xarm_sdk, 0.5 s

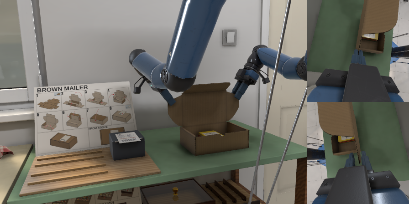R 579 -147 190, -2 57 -82, 100 0 -2, 24. L 582 157 190, -2 -58 -82, -100 0 2, 2. Base. Camera -428 517 376, 95 -27 -17, -28 -96 -4
right.set_servo_cartesian([579.1, -146.6, 190.2, -178.4, -35.0, 89.1])
right.set_gripper_position(217)
left.set_servo_cartesian([581.6, 157.4, 189.8, 178.7, -35.4, -89.4])
left.set_gripper_position(17)
base.move(0.0, 0.0, 0.0)

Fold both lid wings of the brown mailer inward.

right.set_servo_cartesian([578.5, -146.3, 188.7, -178.9, -34.8, 89.2])
right.set_gripper_position(0)
left.set_servo_cartesian([581.5, 157.3, 189.3, 179.3, -34.9, -89.7])
left.set_gripper_position(3)
